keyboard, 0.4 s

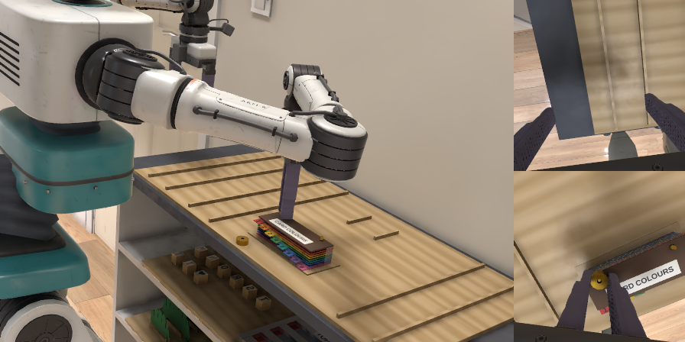R 116 532 1216, 0 100 0, 6 0 -100, 23. L -114 446 1537, 0 100 0, 59 0 -81, 128. Base. Camera 1399, 4 35 94, 99 -11 0

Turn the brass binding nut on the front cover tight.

R> e48 x4
